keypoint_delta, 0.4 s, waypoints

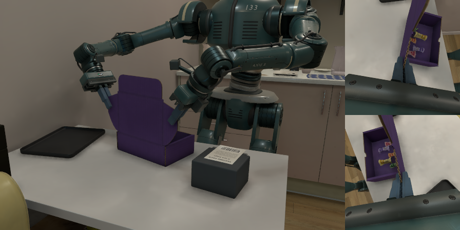R -209 224 965, 47 78 -41, -65 -1 -76, 2. L 6 223 788, -48 79 38, 63 0 78, 2. Base. Camera 377, 0 26 97, 100 -1 0

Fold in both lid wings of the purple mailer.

R513500514489500482477500481 L511500516486500486487500474 B500500500
